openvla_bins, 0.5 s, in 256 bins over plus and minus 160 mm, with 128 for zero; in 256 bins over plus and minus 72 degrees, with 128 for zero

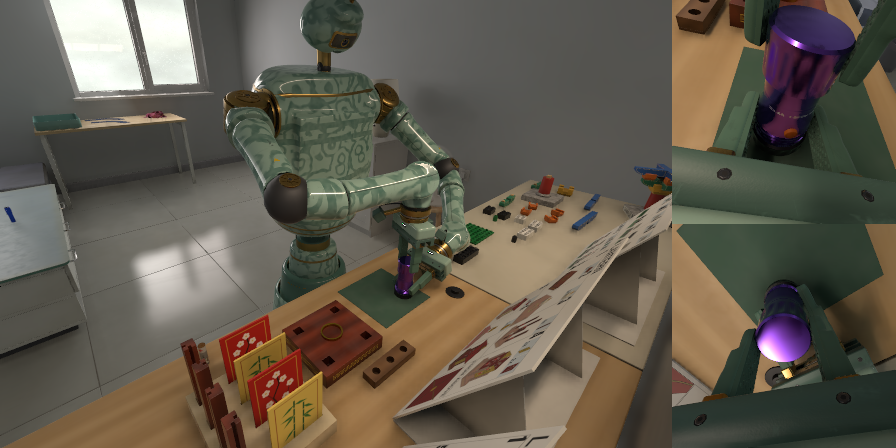R 178 94 786, -1 89 45, -33 -43 84, 44. L 177 155 817, -74 57 -35, -61 -35 71, 44. Base. Camera 533, 1 -89 -45

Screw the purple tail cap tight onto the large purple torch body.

128 128 128 128 128 128 130 128 128 128 128 128 128 79 128 128 128
